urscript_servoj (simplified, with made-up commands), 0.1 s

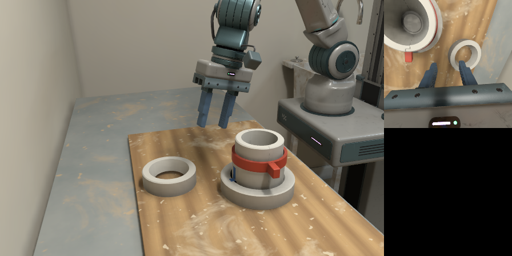R joints -2 27 40 103 -33 46 -47, 522 280 149, 25 6 -97, 93 26 26, 44. Torso joints 504. Base. Camera 703 919 416, -19 -90 -39, -97 22 -3
servoj([-0.0380, 0.4651, 0.7050, 1.7969, -0.5696, 0.8067, -0.8217])
rq_move(153)
set_torso([0.504])
set_base([0.000, 0.000, 0.0000])

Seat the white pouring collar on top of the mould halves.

servoj([-0.0128, 0.5052, 0.6499, 1.8587, -0.6644, 0.6526, -0.8454])
